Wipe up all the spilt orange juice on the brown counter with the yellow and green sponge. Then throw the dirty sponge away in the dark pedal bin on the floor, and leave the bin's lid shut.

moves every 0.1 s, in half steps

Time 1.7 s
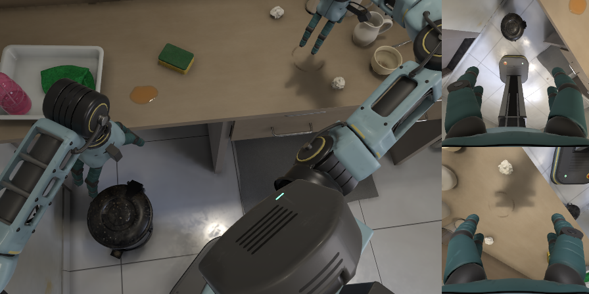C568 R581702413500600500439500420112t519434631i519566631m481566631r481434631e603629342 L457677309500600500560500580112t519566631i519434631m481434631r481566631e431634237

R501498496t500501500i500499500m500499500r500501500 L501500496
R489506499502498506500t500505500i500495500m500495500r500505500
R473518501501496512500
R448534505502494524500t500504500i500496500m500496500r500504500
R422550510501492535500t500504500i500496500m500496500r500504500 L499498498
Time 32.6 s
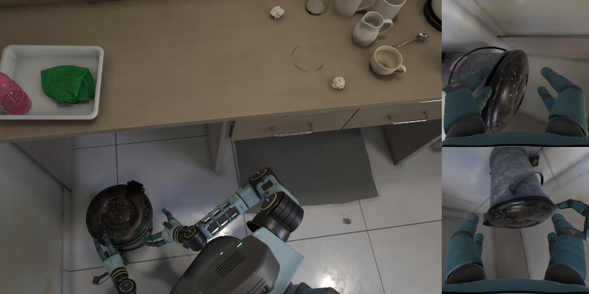C568 R462868309434570528447483417112t519434631i519566631m481566631r481434631e559813338 L414876293451544575476410537080t519548631i519452631m481452631r481548631e443806190

L499498455
L499478440
L499456432
L498436438
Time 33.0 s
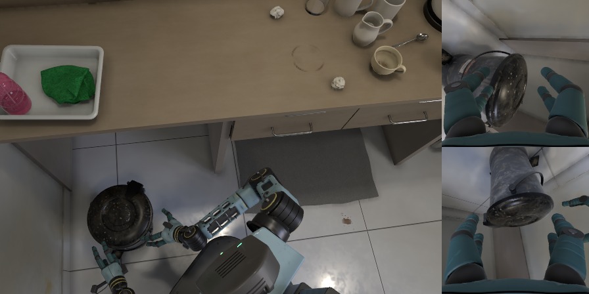C568 R462868309434570528447483417112t519434631i519566631m481566631r481434631e559813338 L414873284451544575476410537080t519548631i519452631m481452631r481548631e442802183

L499428449
L499434465
L501448479m500499500
L501466489
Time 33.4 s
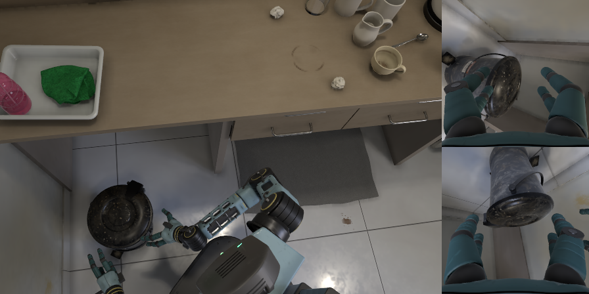C568 R462868309434570528447483417112t519434631i519566631m481566631r481434631e559813338 L414864278451544575476410537080t519548631i519452631m481452631r481548631e440795174

hold
hold
hold
hold
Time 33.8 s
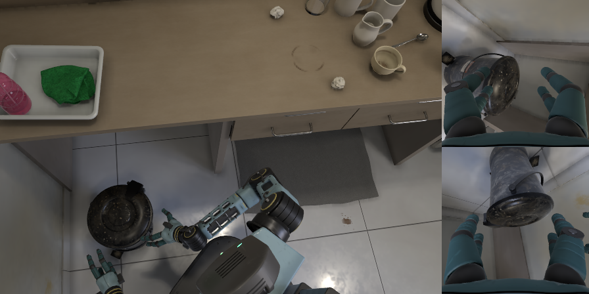C568 R462868309434570528447483417112t519434631i519566631m481566631r481434631e559813338 L414861277451544575476410537080t519548631i519452631m481452631r481548631e440793173

hold
hold
hold
hold
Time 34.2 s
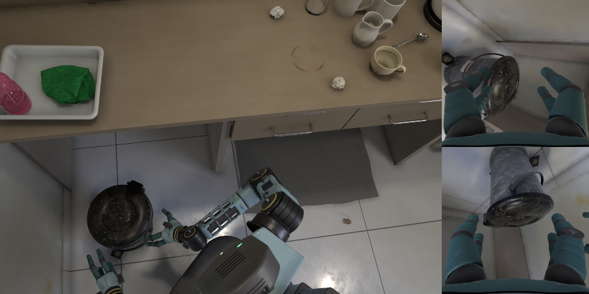C568 R462868309434570528447483417112t519434631i519566631m481566631r481434631e559813338 L414861277451544575476410537080t519548631i519452631m481452631r481548631e440793173

hold
hold
hold
hold
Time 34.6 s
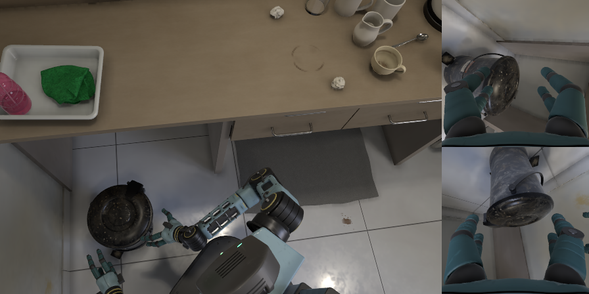C568 R462868309434570528447483417112t519434631i519566631m481566631r481434631e559813338 L414861277451544575476410537080t519548631i519452631m481452631r481548631e440793173

hold
hold
hold
hold
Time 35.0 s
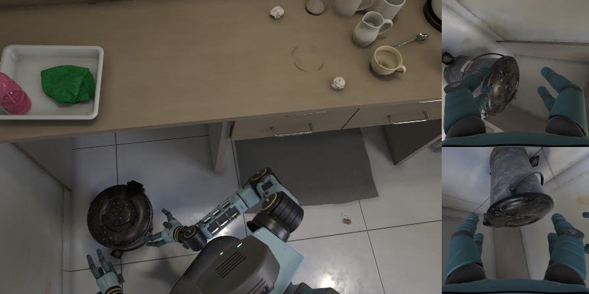C568 R462868309434570528447483417112t519434631i519566631m481566631r481434631e559813338 L414861277451544575476410537080t519548631i519452631m481452631r481548631e440793173

done
